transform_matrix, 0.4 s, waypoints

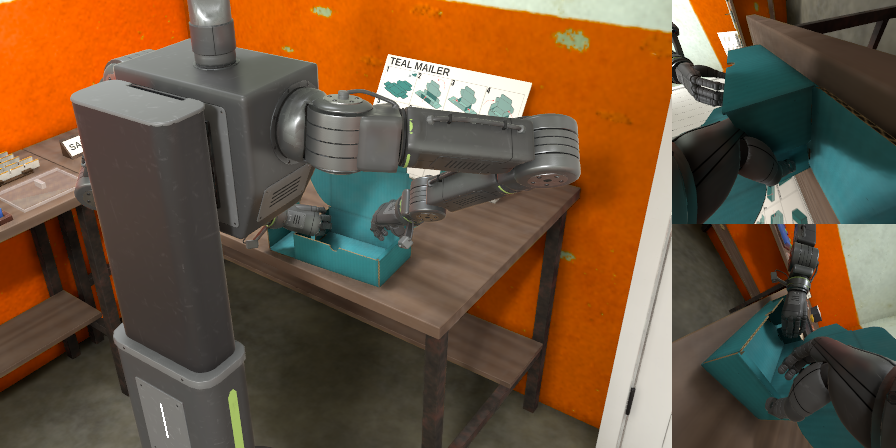R 393 -99 83, 39 9 -91, 1 99 11, 33, tips 12 17 104, 17 62 105, 3 62 105, -11 63 102, -23 64 92. L 418 105 34, 86 10 -51, -11 99 1, 0, tips 12 -34 103, 18 -43 105, 3 -44 104, -11 -44 101, -24 -41 92. Base. Camera -688 -763 879, 69 51 -51, 58 -81 -3
right matrix: -0.919 0.010 0.394 0.393 0.050 0.994 0.093 -0.099 -0.391 0.105 -0.914 0.083; gripper: 0.033; thumb: 0.012 0.017 0.104; index: 0.017 0.062 0.105; middle: 0.003 0.062 0.105; ring: -0.011 0.063 0.102; little: -0.023 0.064 0.092
left matrix: -0.504 -0.111 0.857 0.418 -0.050 0.994 0.099 0.105 -0.862 0.007 -0.507 0.034; gripper: 0.000; thumb: 0.012 -0.034 0.103; index: 0.018 -0.043 0.105; middle: 0.003 -0.044 0.104; ring: -0.011 -0.044 0.101; little: -0.024 -0.041 0.092
base: 0.000 0.000 0.000

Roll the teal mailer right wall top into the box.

right matrix: -0.964 0.003 0.266 0.393 0.062 0.975 0.214 -0.081 -0.259 0.223 -0.940 0.088; thumb: 0.013 0.017 0.104
left matrix: -0.505 -0.113 0.856 0.419 -0.051 0.994 0.101 0.106 -0.862 0.007 -0.507 0.031; thumb: 0.015 -0.061 0.088; index: 0.016 -0.026 0.096; middle: 0.004 -0.037 0.100; ring: -0.010 -0.041 0.100
